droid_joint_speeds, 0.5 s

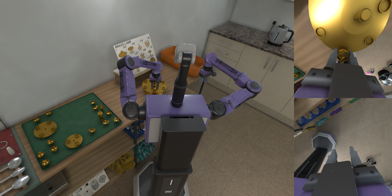R joints 118 68 79 109 -31 -125 61, 456 -308 1029, 0 0 -100, 42 -91 0, 42. L joints 127 10 43 88 -25 -72 64, 525 61 921, 0 0 -100, -9 -100 0, 36. Torso joints 698. Base. Camera -620 221 1832, 74 -6 -67, -5 -100 4

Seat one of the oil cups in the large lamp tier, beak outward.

[0.00, 0.00, 0.00, 0.00, 0.00, 0.00, 0.00, 0.55, -0.04, -0.02, -0.03, 0.01, -0.04, 0.08, -0.01, 1.00, 0.000, 0.000, 0.000, 0.000]
